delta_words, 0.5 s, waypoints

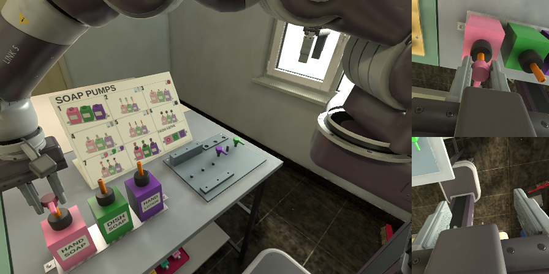R 382 158 782, 0 100 0, 73 0 68, 94. L -291 344 271, 1 100 -4, 73 2 68, 27. Base. Camera 519, 3 55 83, 100 -5 0

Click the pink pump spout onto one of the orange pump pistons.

R left 3 up 1 near 1 tipaway 0 L up 2 near 1 tipright 1 close 26 B500500500
